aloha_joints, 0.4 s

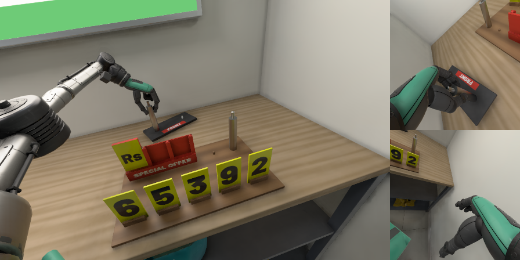R joints 102 118 -16 136 133 -96 27, 249 -290 274, 0 -1 -100, 99 17 0, 96, tips 15 -12 123, 21 106 124, 4 106 125, -13 107 122, -28 104 102. L joints 124 58 -101 36 126 -86 -69, 611 525 116, 1 1 -100, -68 74 0, 13, tips 30 -33 123, 25 -66 125, 4 -56 123, -10 -43 55, -22 -42 51. Torso joints 126. Base. Head 30 18. Camera 213 48 357, 70 47 -54, 48 -87 -14
[2.170, 1.016, -1.756, 0.622, 2.199, -1.504, -1.206, 0.14, 0.030, -0.033, 0.123, 0.025, -0.066, 0.125, 0.004, -0.056, 0.123, -0.010, -0.043, 0.055, -0.022, -0.042, 0.051, 1.778, 2.051, -0.279, 2.381, 2.327, -1.680, 0.469, 1.00, 0.015, -0.012, 0.123, 0.021, 0.106, 0.124, 0.004, 0.106, 0.125, -0.013, 0.107, 0.122, -0.028, 0.104, 0.102, 0.126, 0.000, 0.000, 0.000, 0.523, 0.314]

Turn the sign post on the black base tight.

[2.170, 1.013, -1.756, 0.623, 2.199, -1.511, -1.202, 0.37, 0.022, -0.019, 0.124, 0.024, -0.077, 0.125, 0.005, -0.074, 0.125, -0.010, -0.041, 0.059, -0.021, -0.040, 0.054, 1.777, 2.051, -0.278, 2.381, 2.327, -1.680, 0.470, 1.00, 0.015, -0.012, 0.123, 0.021, 0.106, 0.124, 0.004, 0.106, 0.125, -0.013, 0.107, 0.122, -0.028, 0.104, 0.102, 0.126, 0.000, 0.000, 0.000, 0.522, 0.314]
